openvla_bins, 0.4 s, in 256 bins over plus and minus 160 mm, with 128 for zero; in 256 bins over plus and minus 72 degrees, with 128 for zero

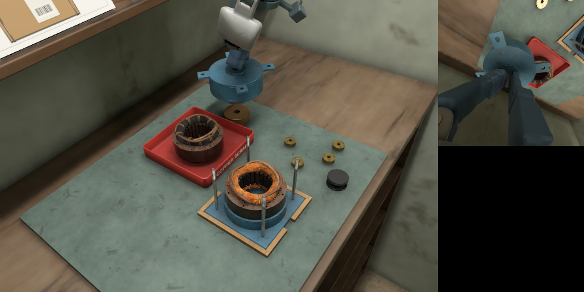R 34 -169 734, -26 62 74, -38 64 -67, 11. Camera 545, -6 -74 -66

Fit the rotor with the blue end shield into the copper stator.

132 142 54 128 128 128 0
